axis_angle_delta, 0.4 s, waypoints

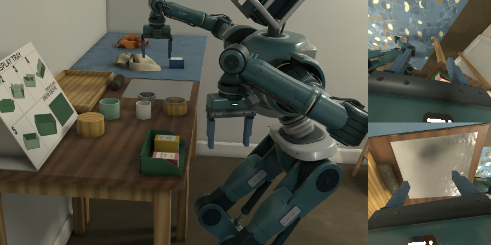R 297 -538 135, 0 0 -100, -98 19 0, 96. L 311 416 161, 1 0 -100, 100 -2 1, 79. Base. Camera 708 1485 668, -24 -90 -37, -97 25 3

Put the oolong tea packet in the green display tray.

right position: -7.8 -13.1 -0.8; rotation: -0.74 0.67 -0.04 0.6
left rotation: -0.07 -1.00 -0.01 0.1
base: 0.0 0.0 0.0
